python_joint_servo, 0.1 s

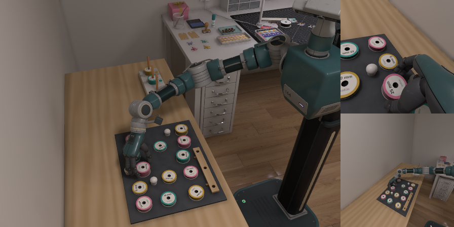R joints 64 27 -62 58 87 -56 -10, 685 -64 37, -19 28 -94, 83 56 0, 63, tips 15 8 124, 24 86 125, 6 85 126, -10 41 66, -21 39 59. Torso joints 657. Base. Camera 825 700 948, -25 -72 -64, -94 34 -3
arm.servo_j([1.114, 0.477, -1.084, 1.018, 1.527, -0.981, -0.168])
arm.gripper.move(0.063)
arm.move_thumb(0.015, 0.008, 0.124)
arm.move_index(0.024, 0.086, 0.125)
arm.move_middle(0.006, 0.085, 0.126)
arm.move_ring(-0.010, 0.041, 0.066)
arm.move_little(-0.021, 0.039, 0.059)
torso.move(0.657)
base.move(0.000, 0.000, 0.000)

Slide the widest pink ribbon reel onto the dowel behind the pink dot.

arm.servo_j([1.107, 0.473, -1.082, 1.008, 1.527, -0.974, -0.178])
